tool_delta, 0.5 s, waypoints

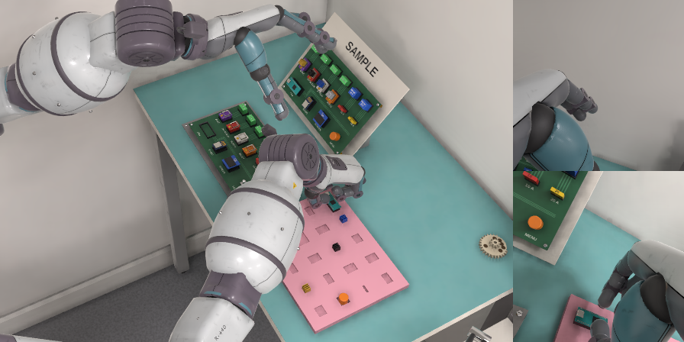R 162 1135 865, 1 100 4, 93 -3 36, 7, tips 24 39 133, 26 78 135, 8 54 93. L 72 721 792, 70 66 -26, -51 21 -84, 119, tips 21 14 152, 30 -130 154, 6 -130 154. Base. Camera 1988, 0 77 64, 100 0 0

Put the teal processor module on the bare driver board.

R502499517500500500501t500500500i500500500m500500500 L500500500t500500500i500500500m500500500 B500500500
